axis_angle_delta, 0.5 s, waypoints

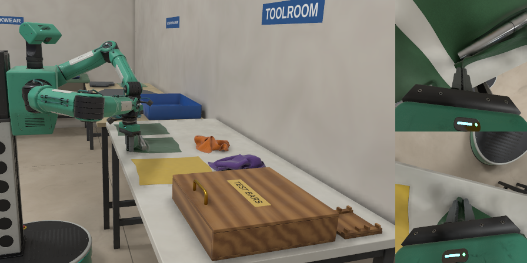R 459 -285 863, 1 0 -100, -40 92 0, 15. L 510 -82 906, 0 0 -100, -70 -72 0, 2. Base. Camera 200 -1978 1378, 32 92 -24, 95 -32 4

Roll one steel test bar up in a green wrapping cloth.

right position: -0.3 0.5 -0.2; rotation: -0.28 0.79 -0.54 0.5; gripper: 0.8
left position: 0.0 0.0 0.0; rotation: -0.76 0.58 -0.31 0.1; gripper: 0.0
base: 0.0 0.0 0.0
